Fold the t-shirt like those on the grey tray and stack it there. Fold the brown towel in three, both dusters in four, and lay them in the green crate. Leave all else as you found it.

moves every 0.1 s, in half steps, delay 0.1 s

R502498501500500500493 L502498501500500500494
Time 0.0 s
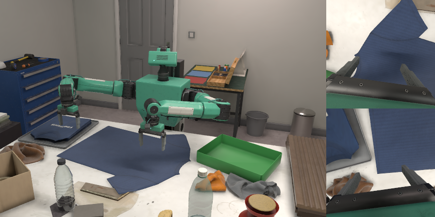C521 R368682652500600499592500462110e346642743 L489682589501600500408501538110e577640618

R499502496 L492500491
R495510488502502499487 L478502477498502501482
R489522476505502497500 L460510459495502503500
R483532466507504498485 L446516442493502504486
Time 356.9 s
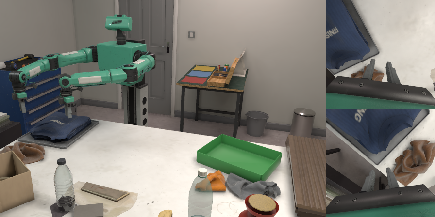C521 R289672681501600500558500418031e309614772 L364672660500600500557499418030e453613692

B516551465
B518556461
B519558459
R500498506 B520559459
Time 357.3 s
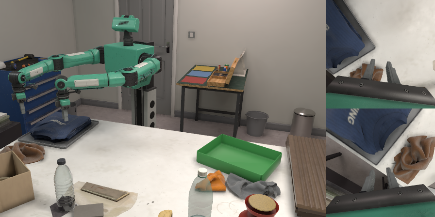C521 R290672679501600500548500412031e319614768 L361672649500600500548500412030e452613671

B519557461
B517554463
B515547467
B512538474
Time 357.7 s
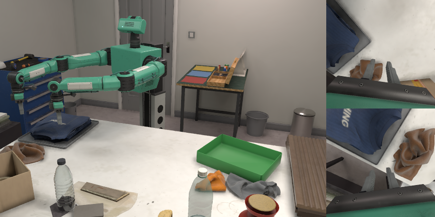C521 R289672677501600500538500407031e328614763 L357672639500600500537500407030e450613651

B509528481
B505516488
hold
hold
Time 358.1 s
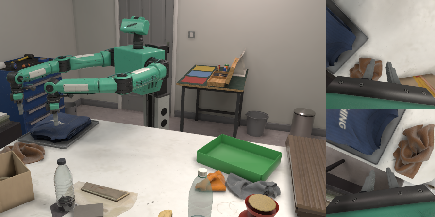C521 R289672676501600500534500406031e331614761 L355672636500600500533500406030e448613644

hold
hold
hold
hold
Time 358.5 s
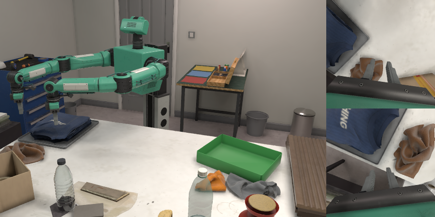C521 R288672677501600500534500406031e331614761 L355672636500600500534500406030e448613645

hold
hold
L501498504498504501500
L500498506498508501500
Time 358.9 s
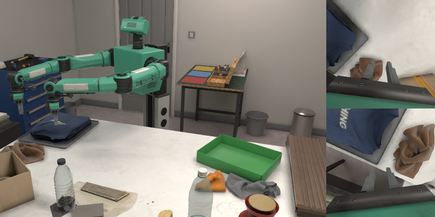C521 R288672677501600500534500406031e331614761 L354672636500600499532499405030e448613644

L497498510498514501500
L494500513495520503500
L493502515493524504500
L494504513492526506503
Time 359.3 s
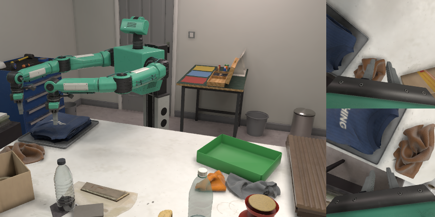C521 R288672677501600500534500406031e331614761 L353673639497600496519496402030e448613645

L492506514492528506500
L490508514492530506500
L487510515490530505500
L488512513490530505500
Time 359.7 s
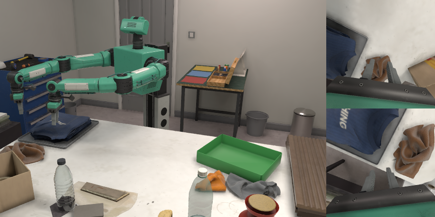C521 R288672677501600500534500406031e331614761 L350675641492599490496490401033e449614644

L488512513493532504500
L488514511492532506500
L486518512490532505500
L486520511490530505500
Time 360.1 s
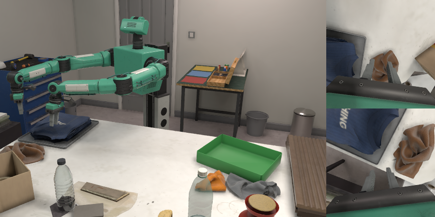C521 R288672677501600500534500406031e331614761 L347679644485598487473483405033e448616644

L484520510492530506500
L484520510492530506503
L484522510492532506500
L487522509492532506500
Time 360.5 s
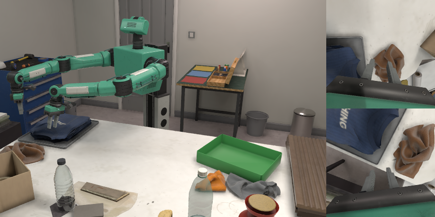C521 R288672677501600500534500406031e331614761 L343684646478596485452476416033e448618645

L485524508490530505500
L485526508490530505500
L485526508490530505500
L486524506491528503500
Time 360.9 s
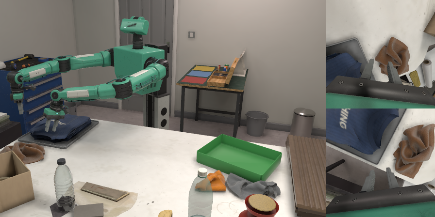C521 R288672677501600500534500406031e331614761 L340690647471594484435468431036e448622645

L484528504491526503500
L484534499489524503500
L483536495489522503500
L483532493491520503500
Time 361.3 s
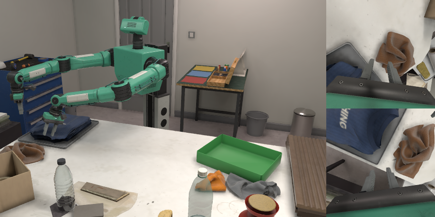C521 R288672677501600500534500406031e331614761 L335697647466592483424462448036e445626647

L487530494491516503500
L489524495491514502500
L492518498494510500500
L494512498498506501500
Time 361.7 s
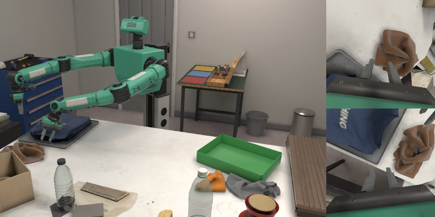C521 R288672677501600500534500406031e331614761 L332703645463591481419458459036e443629649

L498506499499504502500
hold
hold
hold
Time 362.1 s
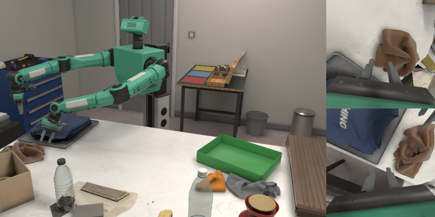C521 R288672677501600500534500406031e331614761 L332704645462591482418458460036e443630649

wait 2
L502506501500500500496
L502518499500500500489
L502528499
L501532496498500499497
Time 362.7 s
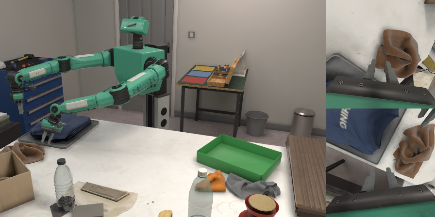C521 R288672677501600500534500406031e331614761 L332709644462591482418458460022e443632650

L499534496
L497532495
L495528496
L493526496
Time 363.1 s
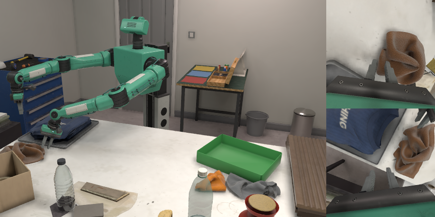C521 R288672677501600500534500406031e331614761 L331716643462591481418458461022e441636653

L493518496
L492510500
L498504501
hold
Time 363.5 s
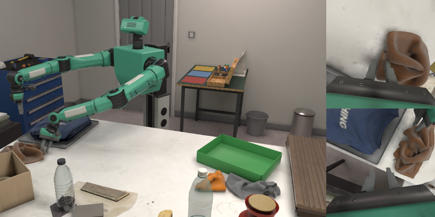C521 R288672677501600500534500406031e331614761 L329719643462591481418458461022e439639655

L504498501500500500494
hold
hold
L501498502499500502494
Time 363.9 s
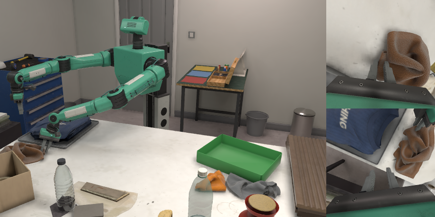C521 R288672677501600500534500406031e331614761 L329719643462591481418458461010e439639655

hold
L504496501500500500500
hold
hold
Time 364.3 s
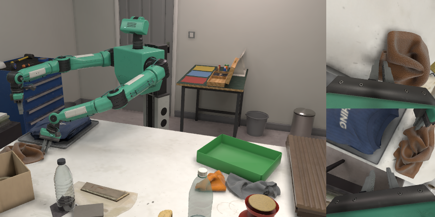C521 R288672677501600500534500406031e331614761 L329719643462591481418458461010e439638655

L502498501500500500497
hold
hold
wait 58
R508500500 L506490500
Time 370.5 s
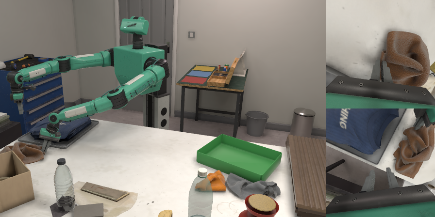C521 R288672677501600500534500406031e331614761 L329719643462591481418458461005e439639655

R511502499499500502500 L513478500502498499500
R516506496499500504500 L520468498503496497500
R518508495496498505500 L524460497504496495500
R519510491496498505500 L530456492504496495500
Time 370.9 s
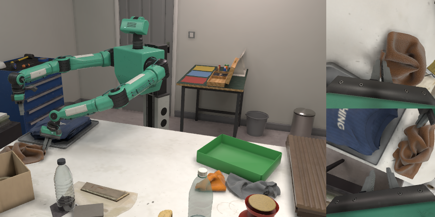C521 R291674675499600499535499406031e330615762 L333713642465592482418460458005e442635651

R519512491498500506500 L534458491506496495500
R522514490498498506500 L536460490506496495500
R524514490496498505503 L541462487504494495500
R522512490496500505500 L544464486504494495500
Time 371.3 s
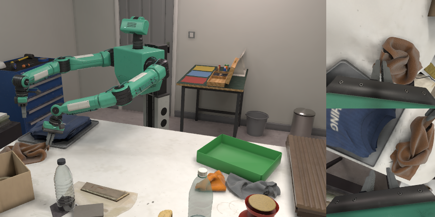C521 R295677673494600497535499407033e329616763 L340705639469594484419465454005e448629646

R522512490496498505500 L544464486506494495500
R522512488496498505500 L544466486506494495500
R522512490498498506500 L546468485504494495500
R522512490498498506500 L549470483504494495500
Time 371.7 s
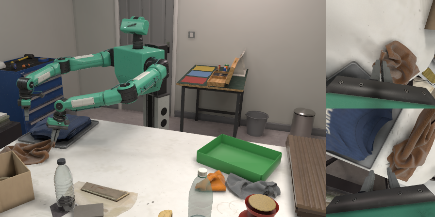C521 R299680670490599495537499407034e330618763 L350698635472595486420469449005e457625641

R522512490496500505500 L553472483506494495500
R520512489496500505500 L554474481506494495500e534478483
R520512489496498505503 L556476481504494493500e536482486
R522512490496498505500 L556480481504496495500e538492486
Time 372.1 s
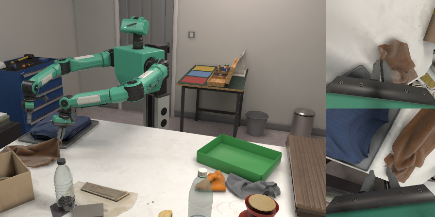C521 R304683667486599492537498407037e330619763 L362692631477597488421474444005e466620636

R519512491498498506500 L554482481504496495500
R517510493498498506500 L551486482504494495500
R514508494497500503500 L544490484503496497500
R511506497497500503500 L535494488503496497500
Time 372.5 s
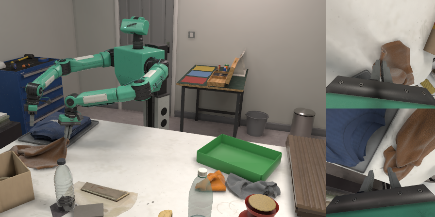C521 R307686664483598491538498408037e331620762 L373690626480597490423478441005e476619633

R507504498 L523496494
L513496498
hold
R503498503
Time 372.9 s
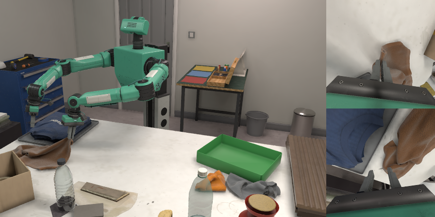C521 R308687664482598490538498408037e331620762 L376689625481598491423479440005e479618633

hold
hold
R506498500500494500500
R516498496501488502497
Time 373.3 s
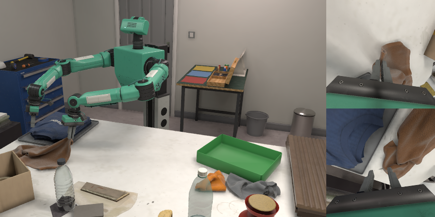C521 R309687663482598490540498408037e331620762 L376689625481598491423479440005e479618633

R525500493501482502500
R530504492501476502500
R530508490501470502500
R531512488501468502500
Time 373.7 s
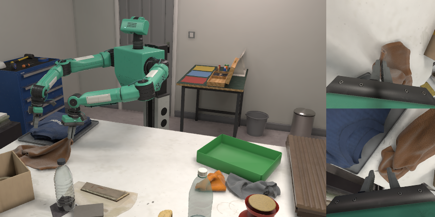C521 R315688661482598488556500417034e332621761 L376689625481598491423479440005e479618633

R528516490501468502500
R526522491501468502496
R523526492503468503500
R519528493503466505500
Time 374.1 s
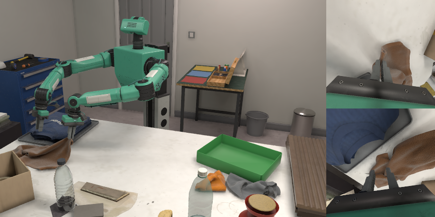C521 R320693658483597485575503433030e333623759 L376689625481598491423479440005e479618633

R515532492501466504500
R512534493501468502497
R507534496501470502500
R503538497501472502500
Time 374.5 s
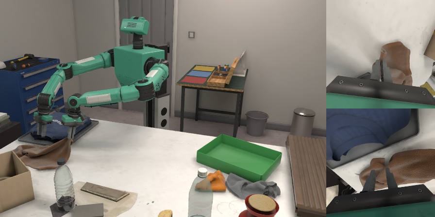C521 R323701656484597483589506454027e335628758 L376689625481598491423479440005e478618633

R500546494499482502500
R497554491
R497556491500498500500
R495548490
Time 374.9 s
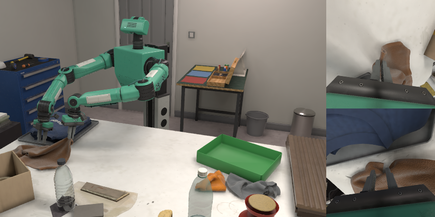C521 R322713654485597482592507462027e340635754 L376689625481598491423479440005e478618633

R496534493
R495522494
R496510499
hold
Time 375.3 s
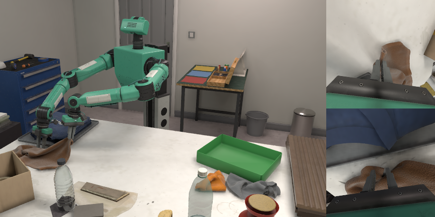C521 R321719652485597482592507462027e344639751 L376689625481598491423479440005e478618633

hold
hold
hold
hold
R499498502
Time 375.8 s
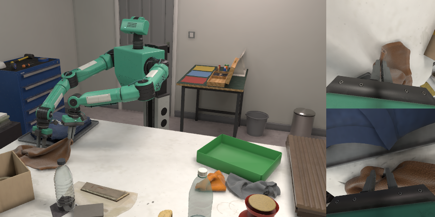C521 R321719652485597482592507462027e344639751 L376689625481598491423479440005e478618633

R498498501
hold
hold
hold
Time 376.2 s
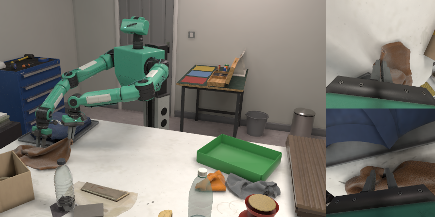C521 R321719651485597482592507462027e345639750 L376689625481598491423479440005e478618633

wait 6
R501502502
R499504502
R499506502
hold
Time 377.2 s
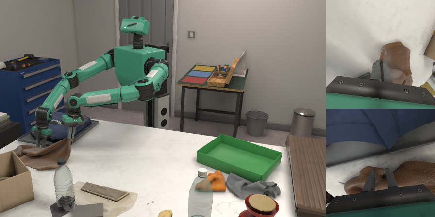C521 R320720651485597482592507462027e346639750 L376689625481598491423479440005e478618633

R501504504
hold
R501504502500500500494
R499504504
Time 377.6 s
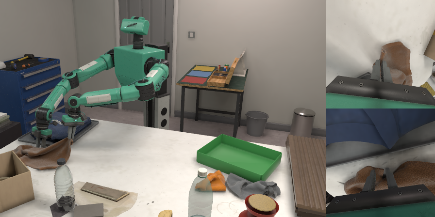C521 R320720651484597482592508462021e346639749 L376689625481598491423479440005e478618633

R498504506501500498490
R498506506
R498506506500500500496
R496504507
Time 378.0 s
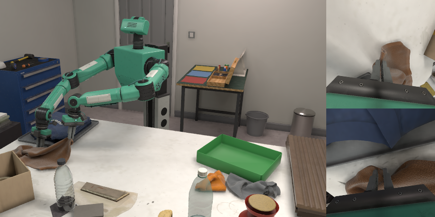C521 R319720651484597482592508462011e346639749 L376689625481598491423479440005e478618633

R496506507501500498497
hold
R498506508
R496506507
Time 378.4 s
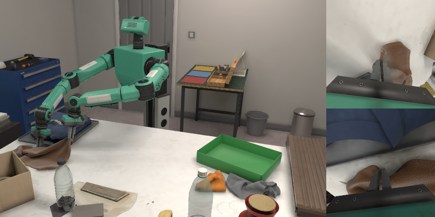C521 R319720651485597482592507462007e346639750 L376689625481598491423479440005e478618633

R496504507
R496504507
R498506508
hold
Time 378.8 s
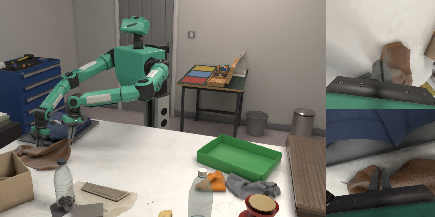C521 R318720652485597482592507462007e345639750 L376689625481598491423479440005e478618633

hold
R500504506500500500500
hold
hold
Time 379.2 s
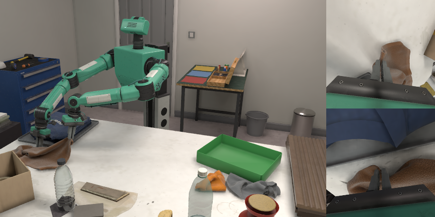C521 R318720652485597481592507462007e345639750 L376689625481598491423479440005e478618633

hold
R500502506
R500492508
R502476509
R502458507501502498500
R503444505499504496495
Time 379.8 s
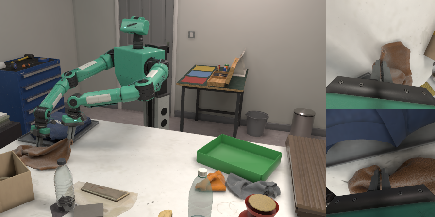C521 R318717652485597482592507462006e342636752 L376689625481598491423480440005e478618633

R498440506500508494500
R496442507500512492500
R494444505501512490500
R492446506501512490500
